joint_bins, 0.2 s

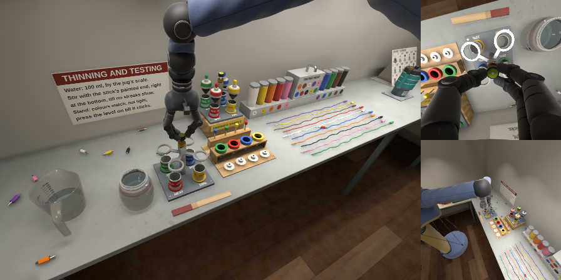R joints 109 45 -123 104 -68 8 88, 761 -322 227, 1 0 -100, 52 85 0, 14, tips 0 -18 176, 15 20 177, -15 17 177. Torso joints 832. Base. Camera 280 45 695, 53 -57 -63, -69 -72 7

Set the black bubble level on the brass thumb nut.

127 127 128 127 128 128 127 0 128 128 128 128 128 128 128 128 128 128 128 128 128
